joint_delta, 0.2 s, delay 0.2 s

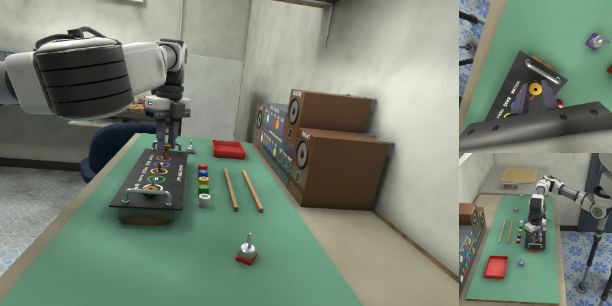R joints 46 97 -77 120 -78 98 -50, 636 103 74, 0 -1 -100, 82 57 0, 24. Torso joints 571. Base. Camera 579 -616 272, 29 92 -27, 96 -27 12

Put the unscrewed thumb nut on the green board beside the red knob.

R498511516492517509499476 B500500500
